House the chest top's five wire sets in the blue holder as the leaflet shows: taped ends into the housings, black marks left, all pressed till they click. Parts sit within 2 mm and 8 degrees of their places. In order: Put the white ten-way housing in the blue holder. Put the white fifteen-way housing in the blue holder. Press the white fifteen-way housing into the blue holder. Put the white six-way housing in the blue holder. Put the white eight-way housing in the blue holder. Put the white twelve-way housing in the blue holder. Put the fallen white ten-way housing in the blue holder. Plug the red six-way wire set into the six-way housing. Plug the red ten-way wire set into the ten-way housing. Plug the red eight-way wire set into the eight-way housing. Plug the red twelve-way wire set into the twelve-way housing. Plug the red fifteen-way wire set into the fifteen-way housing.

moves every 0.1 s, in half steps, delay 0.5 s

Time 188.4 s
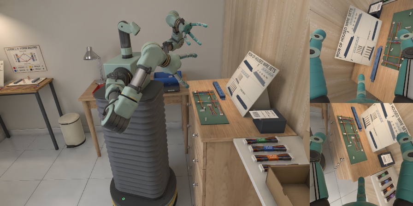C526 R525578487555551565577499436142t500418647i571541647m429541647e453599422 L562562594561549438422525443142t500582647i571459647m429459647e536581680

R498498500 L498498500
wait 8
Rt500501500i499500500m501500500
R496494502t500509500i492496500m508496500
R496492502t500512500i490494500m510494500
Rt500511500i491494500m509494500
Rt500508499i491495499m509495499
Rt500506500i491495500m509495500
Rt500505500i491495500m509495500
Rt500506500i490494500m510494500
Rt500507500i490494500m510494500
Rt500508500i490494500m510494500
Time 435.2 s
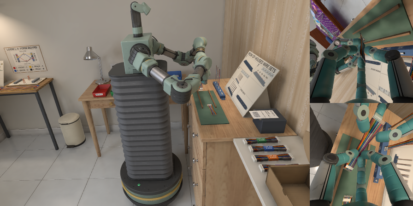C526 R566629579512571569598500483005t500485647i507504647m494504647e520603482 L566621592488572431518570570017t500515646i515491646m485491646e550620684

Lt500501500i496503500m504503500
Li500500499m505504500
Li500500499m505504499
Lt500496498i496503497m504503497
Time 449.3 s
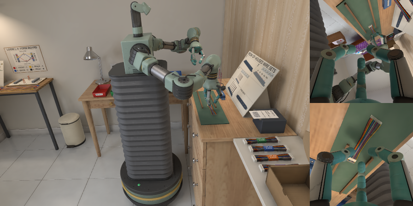C526 R570645532500600500400500501032t500476647i520512647m480512647e523597481 L563606611496571430600500495026t500521647i518489646m482489647e546600711

R496498500 L498498498
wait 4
R498510500
R496524500
R496532500
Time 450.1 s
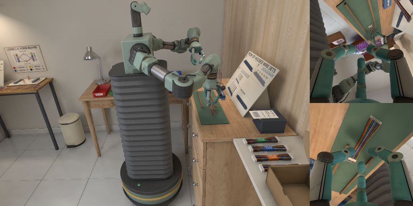C526 R570645532500600500400500502032t500476647i520512647m480512647e523597481 L563606611496571430600500495026t500521647i518489646m482489647e546600710

R496532500
R496526500
R498522500
R498520500
R498516500
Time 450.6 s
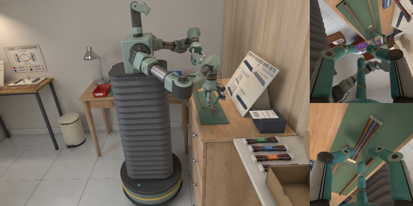C526 R570648532500600500400500501032t500476647i520512647m480512647e522598481 L563606611496571430600500495026t500521647i518489646m482489647e546600710

R496512502
hold
hold
R498498500
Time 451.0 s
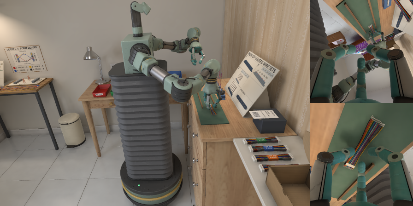C526 R570652532500600500400500501032t500476647i520512647m480512647e521600482 L563606611496571430600500495026t500521647i518489646m482489647e546600710

hold
hold
Rt500505500i496497500m504497500
hold
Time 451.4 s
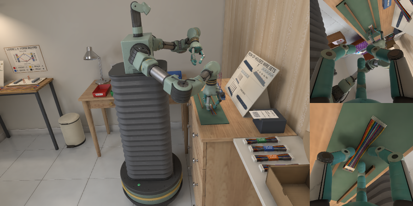C526 R570654532500600500400500502032t500476647i520512647m480512646e521602482 L563606611496571430600500495026t500521647i518489646m482489647e546600710

Rt500505500i496497500
Rt500505500i495497500m504497500
Rt500505500i495497500m504498500
R498498502t500505500i495497500m504498500
Rt500505500i494497499m505498500
Rt500500499i494497500m505497500
Rt500500499i499499499m505496499
